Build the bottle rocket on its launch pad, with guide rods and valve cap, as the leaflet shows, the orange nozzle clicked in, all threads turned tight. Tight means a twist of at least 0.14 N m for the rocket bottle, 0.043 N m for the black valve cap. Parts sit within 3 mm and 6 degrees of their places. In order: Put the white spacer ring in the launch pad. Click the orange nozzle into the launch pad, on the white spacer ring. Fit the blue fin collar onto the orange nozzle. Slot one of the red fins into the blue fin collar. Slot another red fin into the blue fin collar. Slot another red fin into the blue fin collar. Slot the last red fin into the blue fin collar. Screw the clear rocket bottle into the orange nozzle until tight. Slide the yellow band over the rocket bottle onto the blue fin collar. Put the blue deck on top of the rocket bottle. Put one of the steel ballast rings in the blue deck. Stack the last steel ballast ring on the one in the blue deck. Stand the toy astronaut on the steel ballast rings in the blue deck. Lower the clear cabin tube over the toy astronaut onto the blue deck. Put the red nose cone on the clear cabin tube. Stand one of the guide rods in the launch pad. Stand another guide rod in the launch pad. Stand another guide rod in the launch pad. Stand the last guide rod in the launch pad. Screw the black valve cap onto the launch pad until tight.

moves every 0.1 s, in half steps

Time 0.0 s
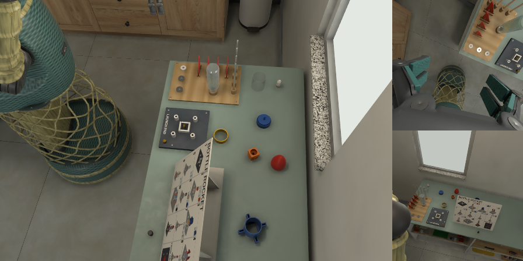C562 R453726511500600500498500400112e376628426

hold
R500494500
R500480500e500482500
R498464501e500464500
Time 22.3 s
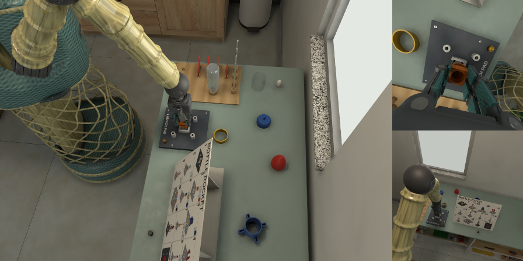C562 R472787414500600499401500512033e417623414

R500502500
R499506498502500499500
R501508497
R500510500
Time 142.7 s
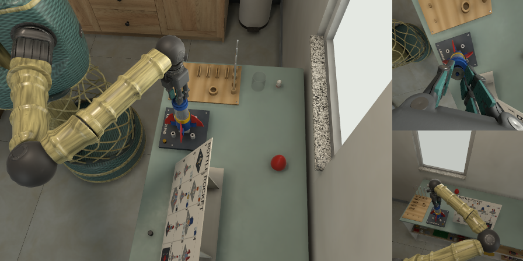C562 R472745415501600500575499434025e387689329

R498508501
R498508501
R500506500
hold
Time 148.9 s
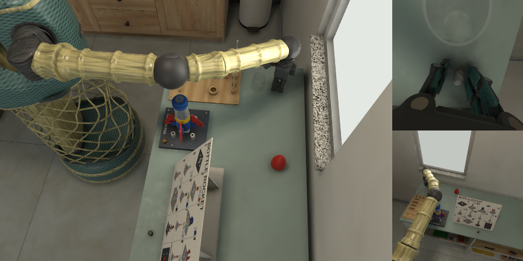C562 R575804466501600500536500593045e469714417

R501498502500500500468
hold
hold
hold
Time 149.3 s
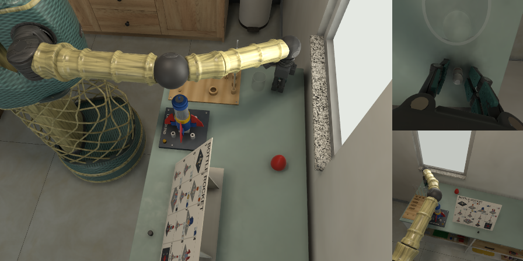C562 R575804466501600500536500593045e469714417

hold
hold
hold
hold
hold
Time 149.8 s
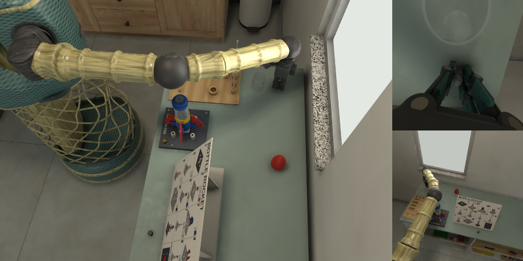C562 R575804466501600500536500593017e469714417

R498500501500500500494
hold
hold
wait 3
R500480500
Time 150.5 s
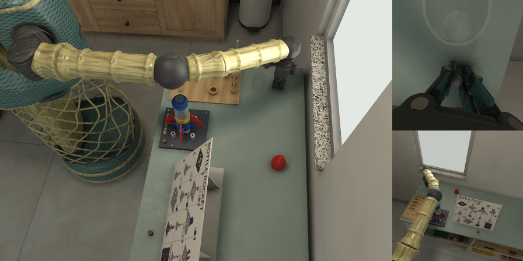C562 R575804466501600500536500593017e469714417

R498460501500502500500e498484492
R491434497500508500500e491466480
R482418491500514500500e486448471
R467408483500528500500e476434453
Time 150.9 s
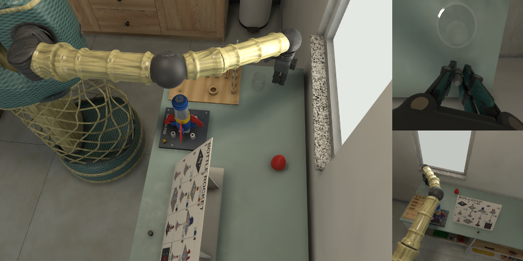C562 R573792465501600500542500591017e467706412

R448412477500544500500e469430438
R434422467501558502500e459428427
R424436462501566502500e454432424
R421448463501570502500e450442424
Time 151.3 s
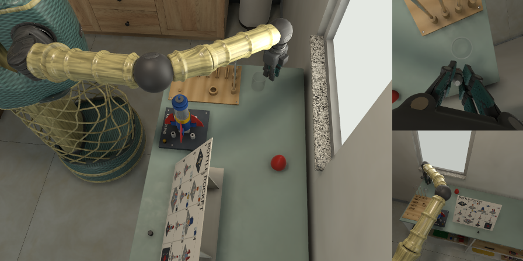C562 R560775458502600500574499567017e458690397

R421456463501570502500e449450428
R422458460499570504500e447452435
R422458460501570504500e447454440
R422458460501572502500e442456439
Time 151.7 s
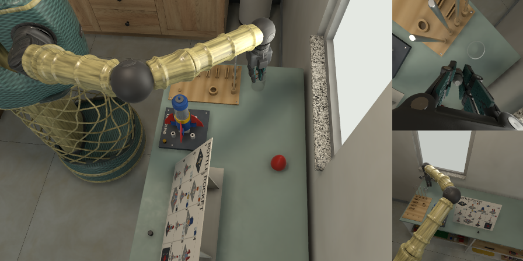C562 R543766450502600500598498520017e446679382

R421458463499572503500e442458443
R421458463499570503500e440462446
R422458462501570502500e438466447
R422458460501570502500e436470445
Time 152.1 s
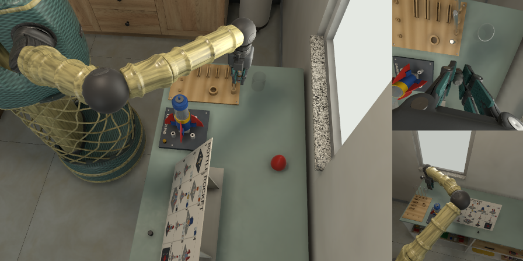C562 R526757441502600499594498467017e432671369

R422458460501570502500e435470450
R422460462501570502500e431474451
R421458463499570503500e432478453
R421458463499570503500e430482453
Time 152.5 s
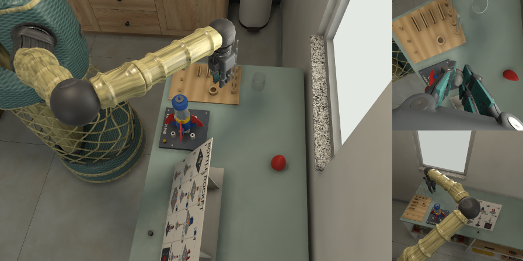C562 R509748433502600499565498424017e417665357

R422458462501572502500e428486454
R422460462501570502500e426492455
R422458462499570503500e427496457
R422458462499570503500
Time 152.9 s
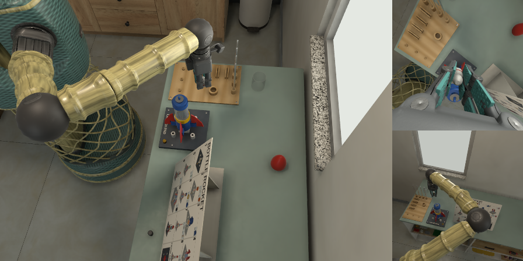C562 R492739424502600499518499402017e400664346

R422458462501570502500e429524450
R423462464501568502500e444566438
R431474464499564503500e461594437
R455504473499544503500e481586456
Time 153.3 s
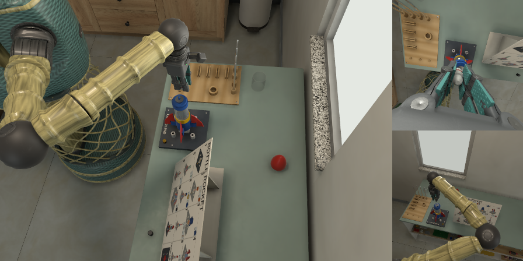C562 R475731416502600499468500405017e387676333

R477530487499524503500e498568473
R491540497499510503500e508550485
R496536501e506532492
R498526501e503516497
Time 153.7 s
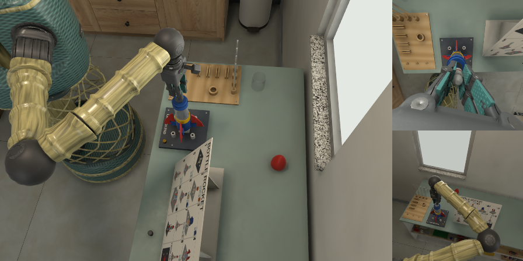C562 R472737414501600499458499409017e387688329

R500514500
R501504502
hold
R499500503
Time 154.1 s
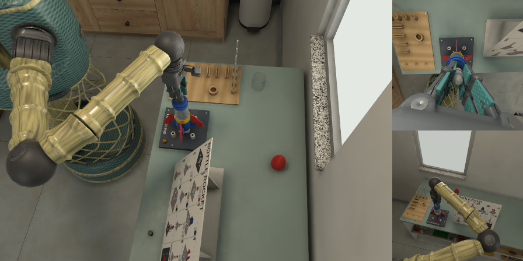C562 R472740414501600499458499409017e387689329

hold
hold
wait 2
R499500504502502499500
R498502507
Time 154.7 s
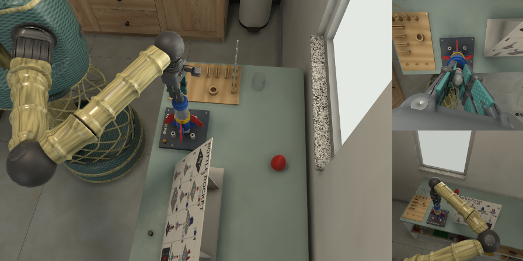C562 R472740415501600500457500410017e387689329

hold
hold
R501504502
R500508500
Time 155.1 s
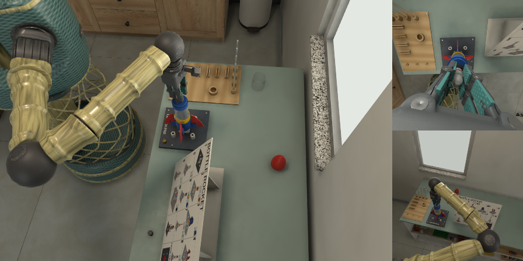C562 R472741415501600500457500410017e387689329

R500510500
R499510503
R499508503
R500508500
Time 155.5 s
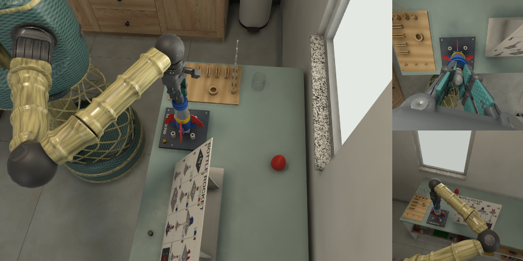C562 R472743415501600500457500410017e387690329

R500508500
R498506501
R499504503
R501502502
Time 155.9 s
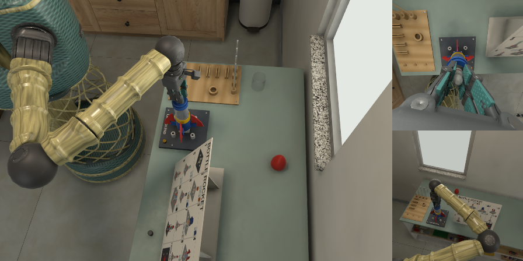C562 R472745415501600500457500410017e387690328

hold
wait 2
R498500501499500498510
hold
R499500503500500500515
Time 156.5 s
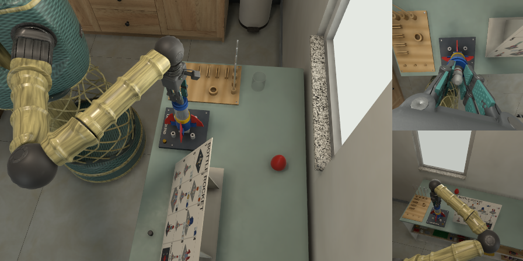C562 R472745415502600500457500410027e387691328

R501498502
hold
hold
R498490501
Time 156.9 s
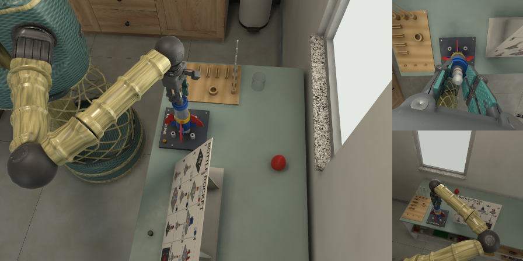C562 R472745415501600500457500410032e387690328

R499474503
R501458502
R499444503
R508446504
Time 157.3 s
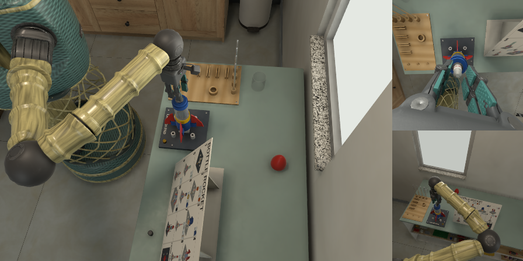C562 R472738415502600500457501410032e386687329

R525458506500498500500e518470517
R550484511498496501540e533466525
R575516516498496501540e550460536
R590534519500496500540e561462545
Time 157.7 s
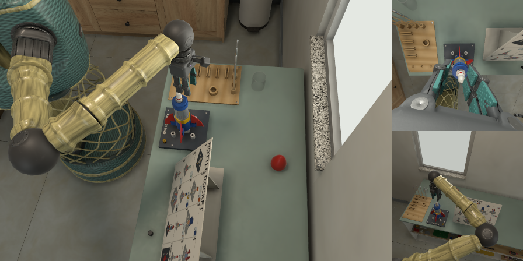C562 R482733417501600499459500409046e394679335

R595540520500496500536e566468548
R595540520500496500500e569476549
R595540521501496497500
R591542527501494497500
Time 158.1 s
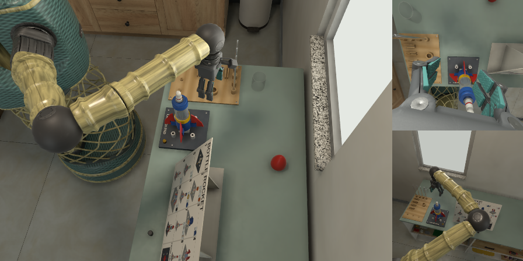C562 R503742421500600500462500408082e409673346

R589542534499494498500e572492559
R586542543499496498500e575498562
R582544551499496498500e572500565
R577542557501494496500e570504567
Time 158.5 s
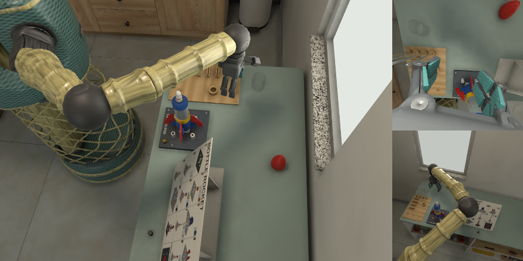C562 R522751430499600499466499406082e426672361

R571542563e569508570
R567542569499496498500e568512572
R560542573499494498500e564516574
R557542578e560518575
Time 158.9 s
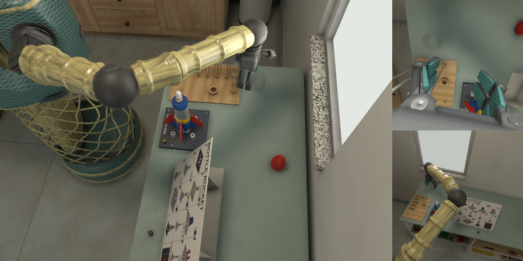C562 R537760444500600499469499405082e441674377

R555540579501496497500e559520578
R553542579501494497500e557526578
R550550576e552532576
R541558560499498498500e544536563
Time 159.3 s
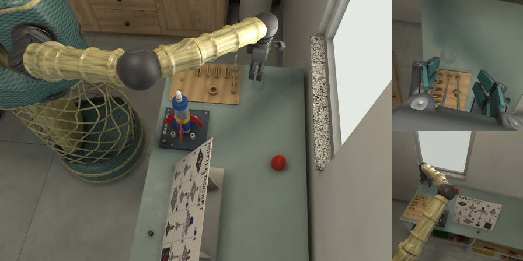C562 R549770461500600499472499404082e453680394

R528564539499498498500e533536544
R513560521e520530523
R505546509e508522506
R501528502
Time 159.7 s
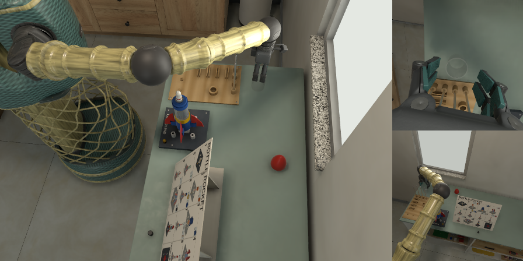C562 R553782467500600499473499404082e459687401

R498516501
R498508501
hold
hold
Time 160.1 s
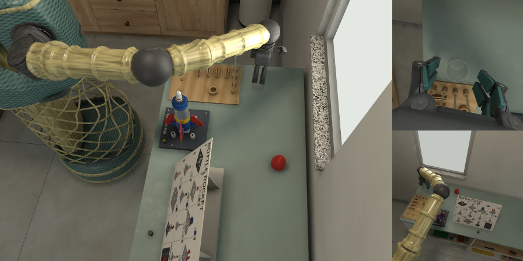C562 R553785467501600499473499404082e459688401

hold
R499516503
R499532503
R499544503
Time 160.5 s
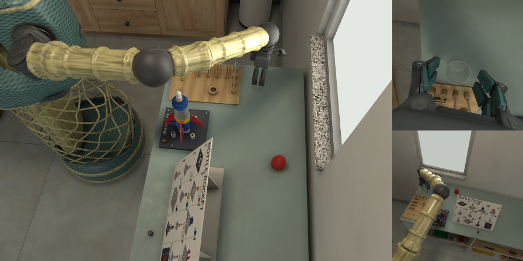C562 R553790468501600499473499404082e460689402

R500542500
R498532501e506522498
R498520501e503518495
Re502506499
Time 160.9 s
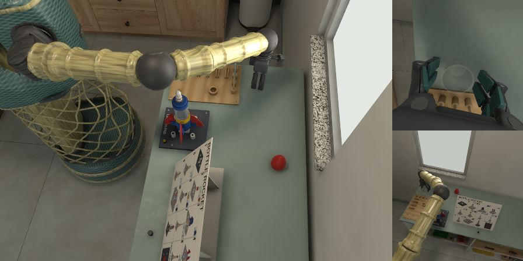C562 R552796467501600499473499404082e461693402

hold
hold
R500500500500500500470
R500500500
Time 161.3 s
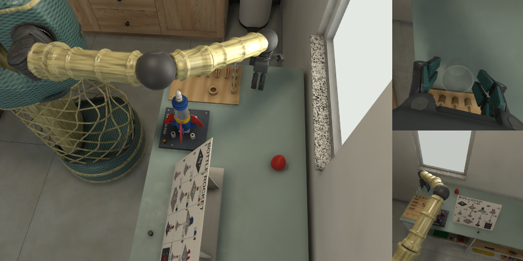C562 R553796467501600499473499404073e461693402

hold
hold
hold
hold
R500482500500500500492
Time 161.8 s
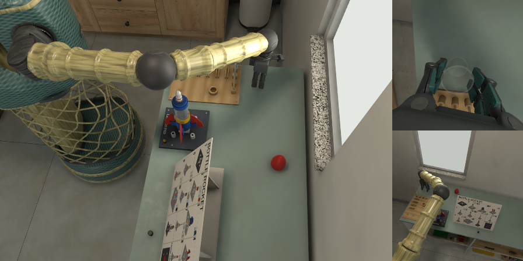C562 R553796467501600499473499404057e461693402

R496464495
R491450478
R483446455
R478444433e462474435
